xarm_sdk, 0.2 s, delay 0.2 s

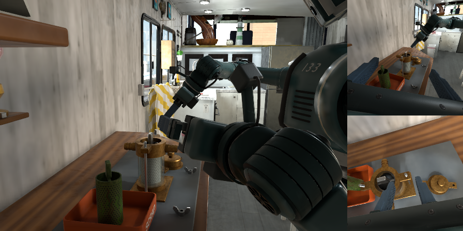R 495 -146 1138, 63 4 -77, 8 -100 1, 44. L 323 258 1208, 52 -85 -7, -83 -49 -26, 110. Base. Camera 258 666 1316, 25 -95 -20, -97 -25 0
right.set_servo_cartesian([494.8, -145.6, 1138.0, 179.5, -39.4, 4.7])
right.set_gripper_position(341)
left.set_servo_cartesian([323.1, 257.7, 1208.0, -104.7, -74.2, -134.2])
left.set_gripper_position(850)
base.move(0.0, 0.0, 0.0)

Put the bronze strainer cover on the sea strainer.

right.set_servo_cartesian([488.7, -240.9, 1122.8, 179.3, -38.2, 2.3])
left.set_servo_cartesian([323.2, 257.6, 1208.0, -104.8, -74.2, -134.0])
